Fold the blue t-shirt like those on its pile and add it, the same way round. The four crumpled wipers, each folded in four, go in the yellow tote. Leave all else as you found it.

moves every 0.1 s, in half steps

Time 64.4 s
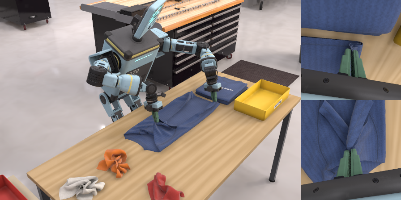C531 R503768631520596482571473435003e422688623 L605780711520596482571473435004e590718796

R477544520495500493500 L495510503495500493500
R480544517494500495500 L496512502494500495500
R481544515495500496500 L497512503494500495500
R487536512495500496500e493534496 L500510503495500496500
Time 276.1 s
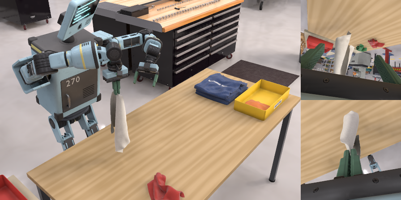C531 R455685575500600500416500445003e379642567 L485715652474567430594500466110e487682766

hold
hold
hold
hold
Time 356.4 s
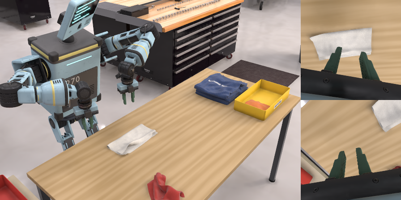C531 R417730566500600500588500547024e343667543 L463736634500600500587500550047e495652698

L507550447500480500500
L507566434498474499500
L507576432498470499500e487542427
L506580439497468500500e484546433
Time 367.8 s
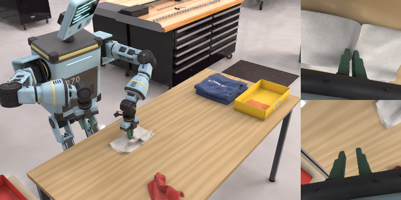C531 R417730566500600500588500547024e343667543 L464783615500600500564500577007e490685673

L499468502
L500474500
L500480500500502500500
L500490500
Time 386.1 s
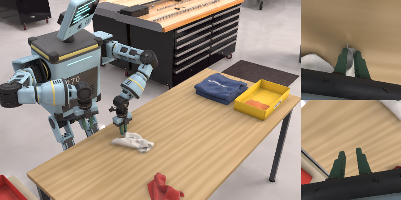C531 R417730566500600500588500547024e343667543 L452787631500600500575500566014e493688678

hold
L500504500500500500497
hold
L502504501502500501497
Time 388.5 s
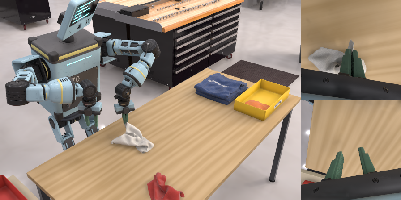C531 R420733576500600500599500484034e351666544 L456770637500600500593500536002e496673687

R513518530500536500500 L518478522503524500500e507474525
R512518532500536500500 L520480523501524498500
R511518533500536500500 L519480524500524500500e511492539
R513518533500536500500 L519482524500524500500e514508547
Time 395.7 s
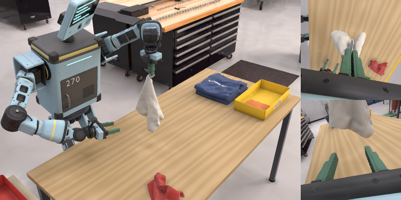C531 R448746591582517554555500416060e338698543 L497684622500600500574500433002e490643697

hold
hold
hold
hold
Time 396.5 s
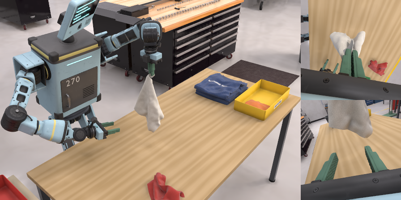C531 R448746591582517554555500416060e338698543 L497684622500600500574500433002e490643697

hold
hold
hold
hold
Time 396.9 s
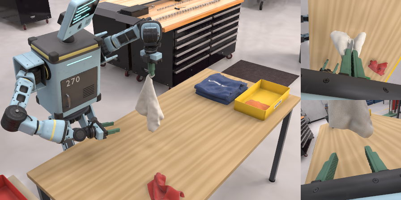C531 R448746591582517554555500416060e338698543 L497684622500600500574500433002e490643697

hold
hold
hold
hold
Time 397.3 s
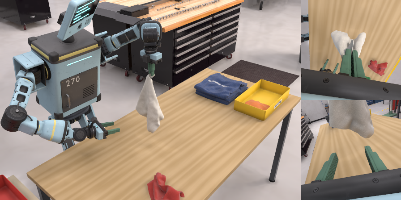C531 R448746591582517554555500416060e338698543 L497684622500600500574500433002e490643697

hold
hold
hold
hold
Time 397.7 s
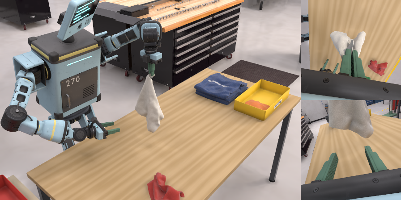C531 R448746591582517554555500416060e338698543 L497684622500600500574500433002e490643697

hold
hold
hold
hold
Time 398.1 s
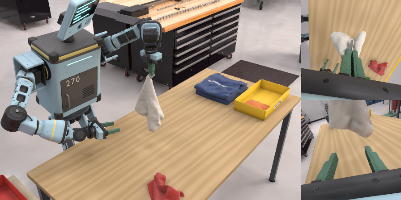C531 R448746591582517554555500416060e338698543 L497684622500600500574500433002e490643697

hold
hold
hold
hold
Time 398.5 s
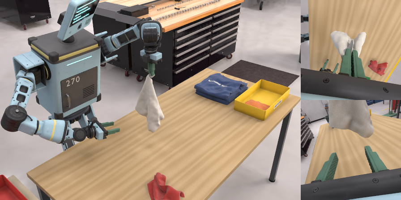C531 R448746591582517554555500416060e338698543 L497684622500600500574500433002e490643697

hold
hold
hold
hold
R500496500501502496500 L503500500500464500500
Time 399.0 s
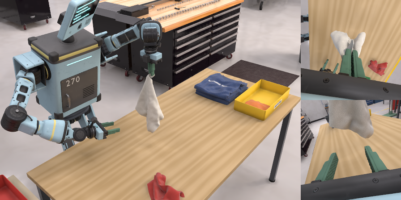C531 R448746591583517554555500416060e338698543 L497684622500600500576500435002e490643697

R498492499504502493500 L503500500500428500500e493488499
R497490500505502494500 L500500500498414499500
R497488500505502494500 L498498499498412499500
R497492500505502494500 L500502500500412500500e490484499
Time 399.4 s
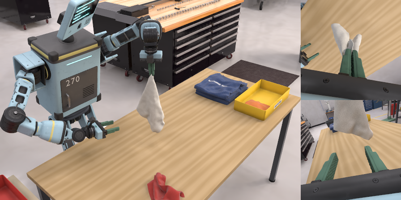C531 R448744591584511553553500415060e336701544 L497685622500600500600500493002e489641697

R498492499504502493500 L500500500500412500500
R500488500504502493500 L500498500498412499500
R497490500505502494500 L500500500498412499500e490484502
R497490500504502493500 L500500500498412499500
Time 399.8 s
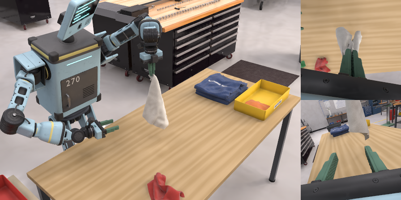C531 R447742591585505552552500415060e335703544 L498685622500600500583500555002e487637697

R497492500504502493500 L499500502498412499500
R497488500505502491500 L500498500498412499500e489484501
R497490500505502491500 L502500501498412499500
R498492499505502494500 L500500500498412499500e486480495
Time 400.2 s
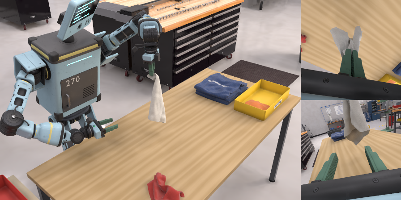C531 R447740591586498551551499414060e333706545 L497684622501600500533500595002e485634697

R500490500505502494500 L500500500497412500500
R497490500505502494500 L500498500497412500500e497494500
R497490500504502493500 L500498500498418499500
L502502501500448500500
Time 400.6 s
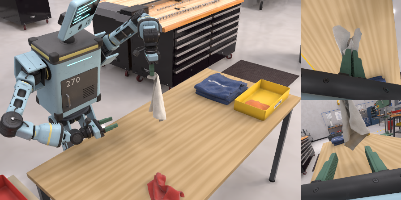C531 R446738591587493550550500413060e332708545 L497685622500600500473500596002e483632697

R500498500
L500500500500498500500
hold
R500500500
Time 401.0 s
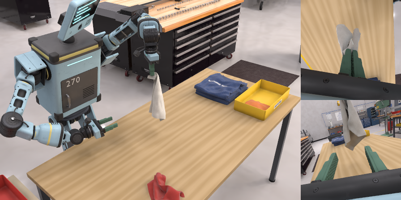C531 R446738591587493550550500413060e332709545 L498685622500600500470500595002e483631697

hold
hold
L500500500500498500500
hold
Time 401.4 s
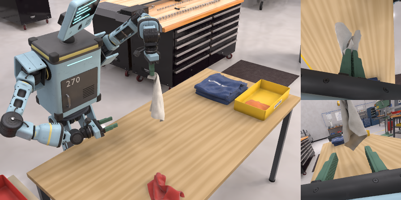C531 R446738591587493550550500413060e332709545 L497685622500600500469500595002e483631697

hold
hold
hold
hold
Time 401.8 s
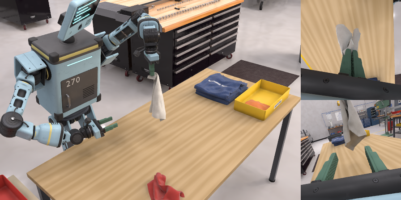C531 R446738591587493550550500413060e332709545 L497685622500600500469500595002e483631697

hold
hold
hold
hold
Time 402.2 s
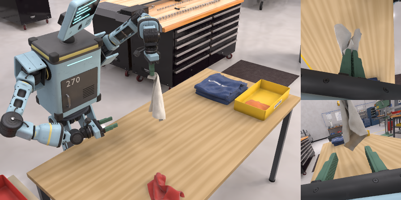C531 R446738591587493550550500413060e332709545 L497685622500600500469500595002e483631697

hold
hold
hold
hold
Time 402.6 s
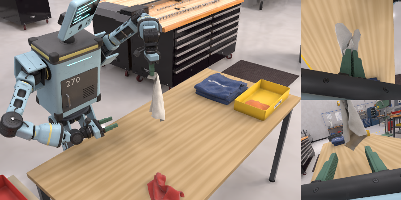C531 R446738591587493550550500413060e332709545 L497685622500600500469500595002e483631697

hold
hold
hold
hold
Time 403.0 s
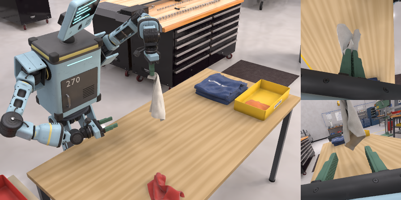C531 R446738591587493550550500413060e332709545 L497685622500600500469500595002e483631697

hold
hold
hold
hold
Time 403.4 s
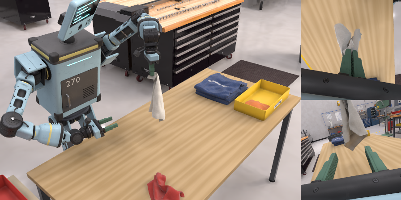C531 R446738591587493550550500413060e332709545 L497685622500600500469500595002e483631697

hold
hold
R498500499500500500474 L498500499
R491500495498502506500 L490506496
R481498491494504513500 L480512493
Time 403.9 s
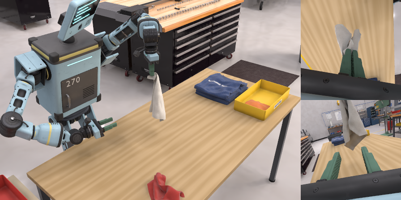C531 R446738590587494549549500413039e331708545 L497685622500600500469500595002e483631697

R469496484489506522500 L468520488
R460496478485508526500 L459528486
R456496477485510529500 L456532483
R455496476485510529500 L459534483
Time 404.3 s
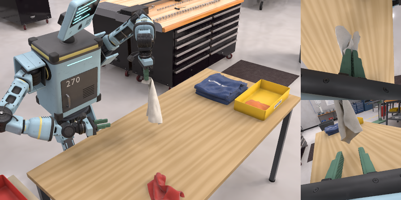C531 R438737586589515543544501410034e320699544 L489691619500600500469500595002e482632694

R459494474486510531500 L462532483
R462494477486512531500 L465530485
R462494477488512532500 L469530486
R460496476489512530500 L469530486
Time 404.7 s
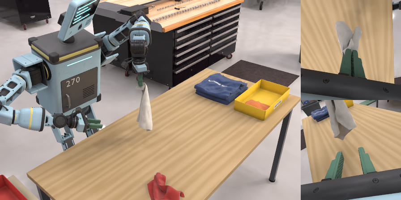C531 R429736581586539533535501406034e313685544 L481697615500600500469500595002e482633691

R462494474489514530500 L468530485e492500482
R462494474488514532500e481446510 L468532485e492502479
R463492473488514532500e478460510 L471534482e493504475
R462498474491514532500e479478508 L472542481
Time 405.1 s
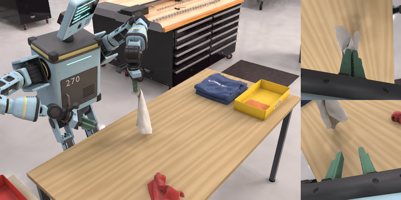C531 R420734576578560520525500403034e308673546 L474704612500600500469500595002e480633686

R464494474494512532500e481486507 L473538476
R466490475495512533500e488492505 L471536475
R466492478495514533500e493494502 L473540473
R467490477494514532500e497494500 L471540472
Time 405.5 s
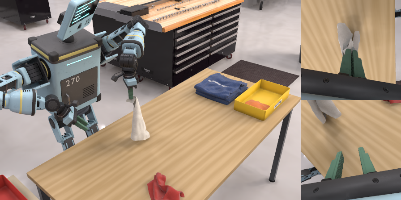C531 R412732570563577510514502401034e305671547 L468712607500600500469500595002e478636679

R469492475495514530500 L473542473
R471492475496514531500 L474540472
R473492476496512531500 L473542473
R474492478496512529500 L473542473
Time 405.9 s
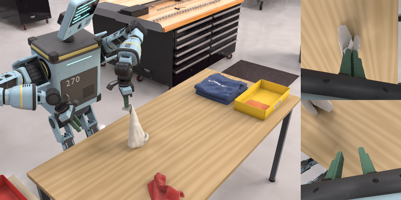C531 R406730566545589503504501400034e307668547 L462722601500600501469499595002e476641671

R476492479497514527500 L473542473
R477494480499512526500 L473542473
R477496480502512525500 L473544473e482522466
R479494481503512524500 L473544473499502502500e479522466
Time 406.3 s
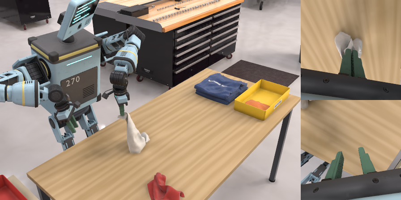C531 R401729561527596500494501400034e311664546 L456731595500600501469499595002e472646663

R480494480501512523500 L473542473e481526467
R482494481501512523500 L474542475
R482498484501512523500 L476548476
R485496484501512523500 L476544476
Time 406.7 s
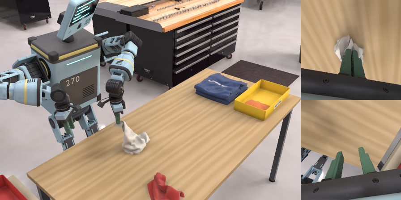C531 R396728557510599500485501401034e315660546 L451741590500600500470499595002e468653656

R488496487500510518500 L480534480
R492498491501506514500 L483524485
R495498496 L492512493e498514493
R498500499500502503500 Le504508498
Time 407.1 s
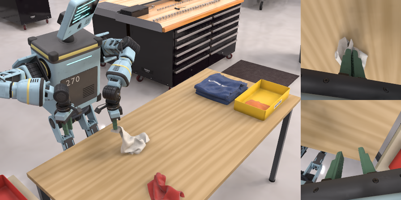C531 R394727555500600501480501402034e319659546 L447746587500600500470500595002e466658653

Re502492501 L500500500
hold
hold
hold
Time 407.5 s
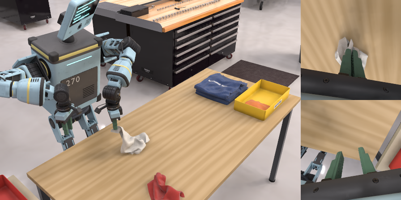C531 R394727555500600500479500402034e319658546 L447746587500600500470500595002e466658653

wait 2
L498498499
R495500496 L497494492496500502500
R487500491e483518498 L495490485492502506500
R478500486e470528498 L490486475489504509500
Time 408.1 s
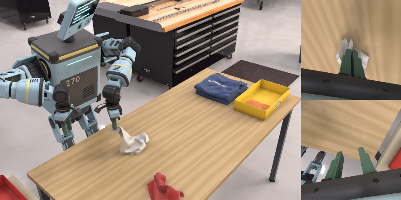C531 R393727554500600500479500402034e318659546 L447745585498600497470502595002e467658653

R473500482 L485482466485506511500
R472502481498498499500 L482484460484508512500
R472500481 L482486460482508514500
R473500482 L479492460482506514500
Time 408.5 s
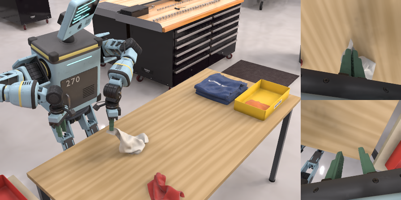C531 R387728551501600500480500402034e310663547 L443742577488598487475510596002e468661653

R473500482 L478494459481506513500
R473500482 L478498459481506513500
R475500483 L478498459480506514500
R476500484 L478500459481506513500e501524496
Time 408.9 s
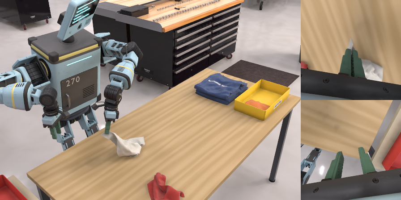C531 R381728547501600500480500402034e304667548 L438741569478594474477521595002e470666653

R476500484 L479498460481506513500e498524493
R476500484 L476500460482506514500e498528493
R478500486 L475500462484504512500
R484500488 L478504470486504509500
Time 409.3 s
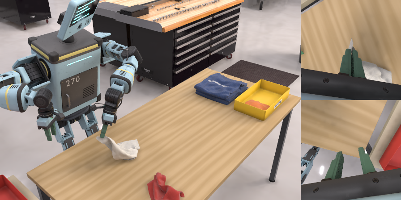C531 R376728544500600500480500402034e299669550 L433741560468588464479530593002e469672651

R488498492 L487500478489504506500
L495500488
R498500499
hold
